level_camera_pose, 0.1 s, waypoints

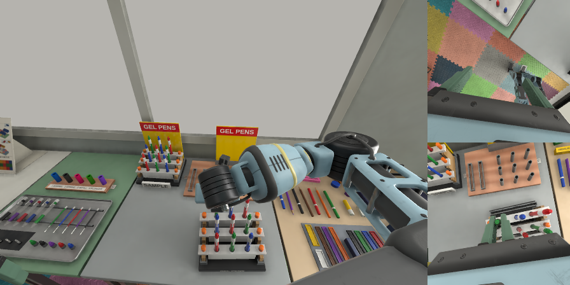R 9 449 317, 0 87 49, 100 0 0, 11. L -447 411 88, -1 100 0, 96 0 27, 110. Base. Head -16 36. Camera 648, 0 59 81, 100 0 0
R502612329500587549600500500011 L388603272499600500596500527110 B500500500 E500500

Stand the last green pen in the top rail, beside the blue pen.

R502617329500587549600500500009 L388603272500600500596500527110 B500499500 E498504
